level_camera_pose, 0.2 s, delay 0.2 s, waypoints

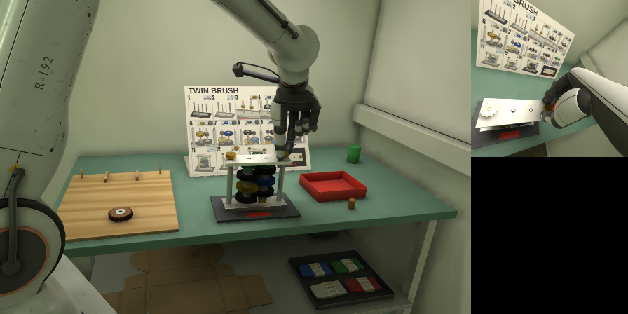R 134 291 830, 0 100 0, 32 0 95, 20, tips 21 44 177, 33 84 178, 9 87 179, -14 57 93, -30 55 85. Base. Camera 459, 2 36 93, 100 -5 0
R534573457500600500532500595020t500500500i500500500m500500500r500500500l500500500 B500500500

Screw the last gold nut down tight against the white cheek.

R534573458500600500543500590001t503530488i498487495m499485492r500500495l501501495 B501500500
